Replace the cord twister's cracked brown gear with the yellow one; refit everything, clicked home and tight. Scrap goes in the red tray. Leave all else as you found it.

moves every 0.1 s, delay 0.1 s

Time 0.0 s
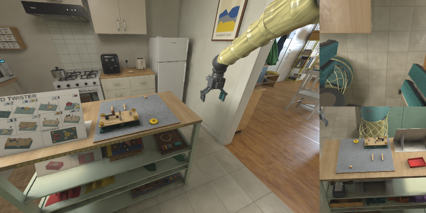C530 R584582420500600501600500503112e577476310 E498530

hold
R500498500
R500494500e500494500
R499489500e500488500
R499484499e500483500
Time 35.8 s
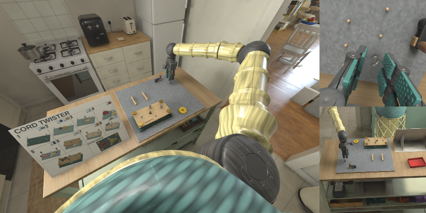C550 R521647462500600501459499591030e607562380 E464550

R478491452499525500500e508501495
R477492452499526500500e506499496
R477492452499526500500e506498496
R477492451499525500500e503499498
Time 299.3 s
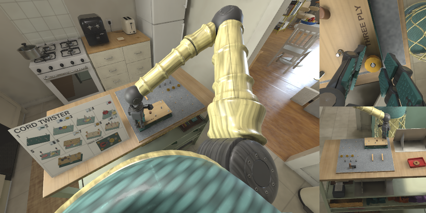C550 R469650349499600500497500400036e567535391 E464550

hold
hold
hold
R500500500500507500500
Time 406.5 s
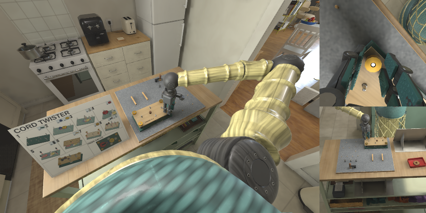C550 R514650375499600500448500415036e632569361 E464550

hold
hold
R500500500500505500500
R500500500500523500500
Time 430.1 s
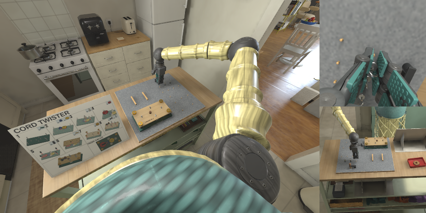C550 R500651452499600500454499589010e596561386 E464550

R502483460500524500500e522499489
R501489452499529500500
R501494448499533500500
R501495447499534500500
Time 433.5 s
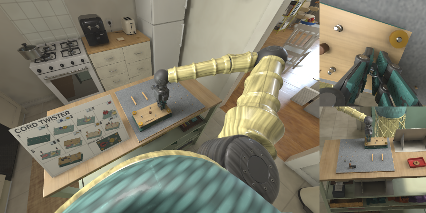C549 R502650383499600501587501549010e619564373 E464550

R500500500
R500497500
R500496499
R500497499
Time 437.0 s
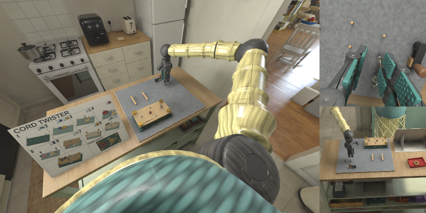C550 R512648456499600499458500591030e603561382 E464550

R500501504501497500500
hold
hold
R499509499
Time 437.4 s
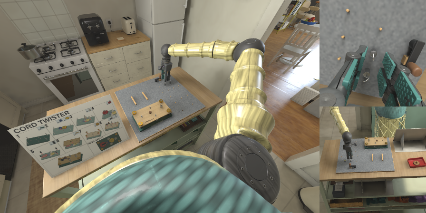C550 R512649460499600500451500587030e601561384 E464550

R498519499
R498525499
R499525500
R500521499
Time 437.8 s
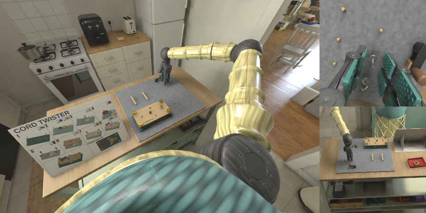C550 R512656460499600500451500587030e600563385 E464550

R500514498
R499506499
hold
hold
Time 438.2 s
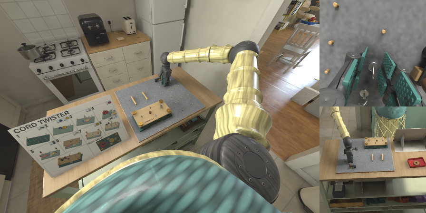C550 R512663460499600500451499587030e598565385 E464550

R500499499500500500470
Re501504500
hold
hold
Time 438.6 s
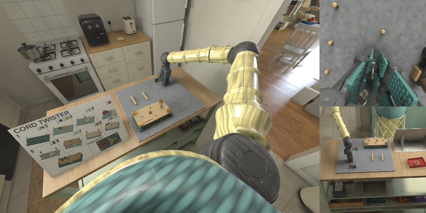C550 R512663460499600500451499587011e598565385 E464550

hold
hold
R499489500
R499478500
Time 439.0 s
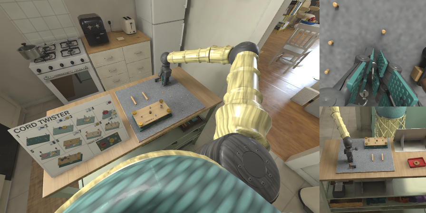C550 R512663460499600500451500587010e598565385 E464550

R499471498
R498470495500502500500
R495472485500509500500
R491476474500515499500e511496494
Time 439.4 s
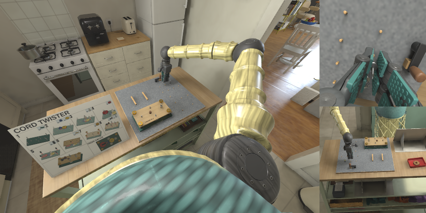C550 R511651459499600501454499589010e601562384 E464550

R486484462500521499500
R483491455499526500500
R481495451499528500500
R481496450499528500500
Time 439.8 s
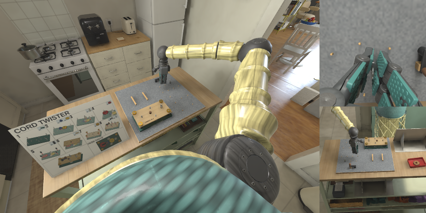C550 R505645442499600501486499599010e606560381 E464550

R481497450499529500500e503500498
R481497450499529500500e502501499
R481497449499529500500e500499500
R481496450499529500500
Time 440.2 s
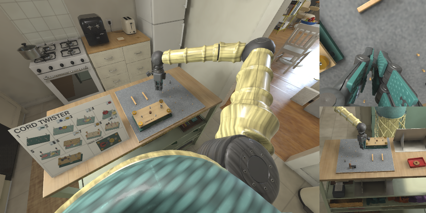C550 R497644420499600501530499596010e608559380 E464550

R481497450499529500500
R481497449499529500500
R481498449499529500500e491496505
R482498452500527500500e488496506
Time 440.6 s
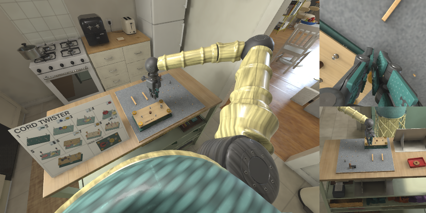C550 R489642398499600501568500574010e606557381 E464550

R485498461500522500500e488496506
R488498471499517500500e488497506
R493499484499509500500
hold
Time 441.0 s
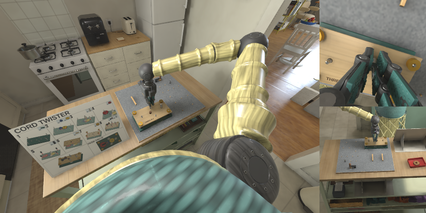C550 R483642383500600501587500550010e600556383 E464550

R500500499
hold
R500501499
R499506499
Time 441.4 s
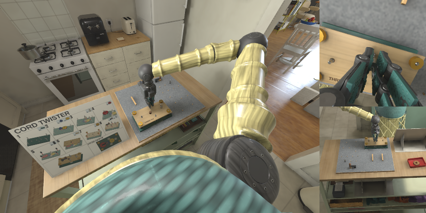C550 R483642382500600500587500549010e600556384 E464550

R499510500500500501500
R500511500
R500509500
R499508500
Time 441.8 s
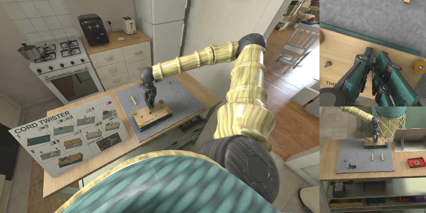C550 R483647382499600500587501549010e600557384 E464550

R499507499
R500505499
hold
hold
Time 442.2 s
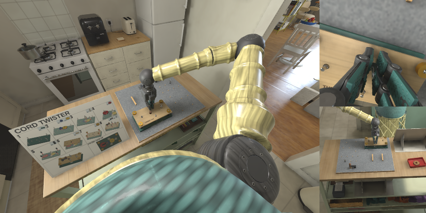C550 R483649382499600500587501549010e599557384 E464550

hold
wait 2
R499503500
R499507500
R500508499
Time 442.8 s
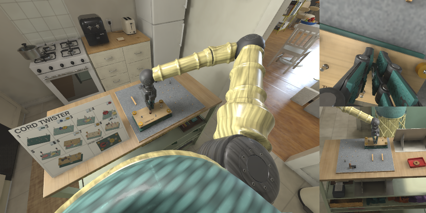C550 R482650383499600500587501549010e599558385 E464550

R500510499
R500511500
hold
hold
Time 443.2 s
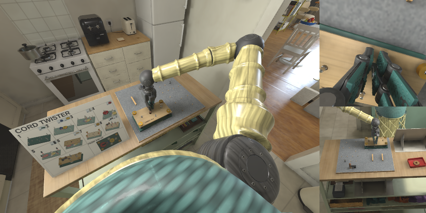C549 R482650383499600501587501550010e598558385 E464550

R500507500
R500504500
R500500500
R500497500
hold
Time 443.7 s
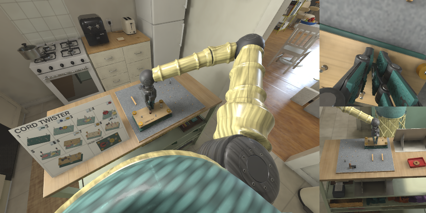C550 R483650383499600500587501549010e599557385 E464550

R499497499
hold
hold
R500500499e502504499
